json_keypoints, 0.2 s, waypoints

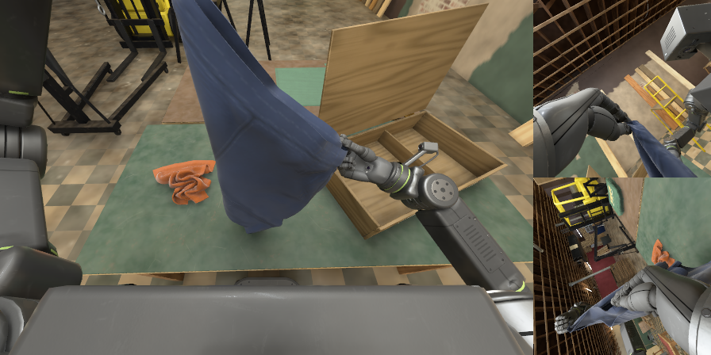R 376 -148 429, 6 73 68, 59 52 -61, 0, tips 13 41 104, 20 38 104, 5 42 106, -8 36 47, -18 35 43. L 390 81 648, -22 -74 -64, 19 61 -77, 0, tips 12 -33 105, 18 -43 106, 3 -42 107, -10 -38 102, -23 -39 92. Base. Head 0 56. Camera 124 0 678, 56 0 -83, 0 -100 0
{"right": {"points": [369.5, -235.6, 347.7, 370.3, -153.1, 435.4, 382.2, -142.6, 423.2], "thumb": [13.4, 40.8, 104.1], "index": [19.7, 37.7, 104.0], "middle": [5.1, 41.6, 106.0], "ring": [-8.1, 36.0, 46.8], "little": [-18.4, 35.2, 42.7]}, "left": {"points": [416.5, 169.7, 724.5, 391.8, 87.5, 640.0, 388.1, 75.2, 655.4], "thumb": [11.7, -32.7, 104.7], "index": [18.2, -42.6, 105.6], "middle": [2.6, -42.2, 106.9], "ring": [-10.4, -37.9, 102.1], "little": [-22.9, -39.4, 91.9]}, "base": [0.0, 0.0, 0.000], "head": [-0.001, 0.977]}

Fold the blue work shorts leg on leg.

{"right": {"points": [370.5, -241.4, 354.1, 371.4, -156.7, 439.7, 383.6, -146.8, 427.4], "thumb": [20.7, 83.3, 70.8], "index": [11.7, 18.2, 91.8], "middle": [1.4, 16.7, 87.0], "ring": [-8.2, 35.8, 47.0], "little": [-17.9, 34.5, 43.3]}, "left": {"points": [414.6, 171.9, 724.0, 391.3, 89.3, 639.6, 387.8, 77.0, 655.0], "thumb": [21.3, -78.9, 70.1], "index": [14.7, -16.3, 89.7], "middle": [5.2, -24.9, 96.3], "little": [-22.9, -40.1, 91.9]}, "base": [0.0, -0.2, 0.000]}
